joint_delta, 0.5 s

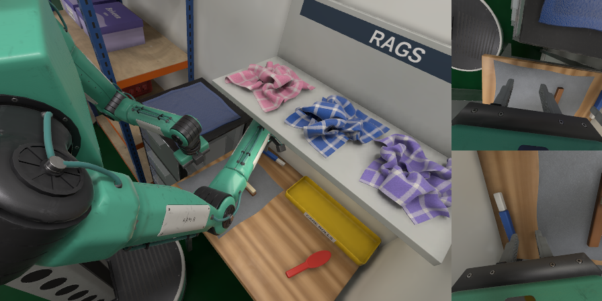R joints 37 -4 -36 63 14 -85 -71, 677 9 858, 20 6 -98, -95 -25 -21, 34. L joints 19 17 -59 115 16 -106 -16, 396 38 881, 17 3 -98, 97 19 17, 52. Torso joints 791. Base. Camera 188 -430 1575, 38 54 -76, 87 -48 9

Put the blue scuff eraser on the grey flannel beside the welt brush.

R543473497414494574489500 B500500500
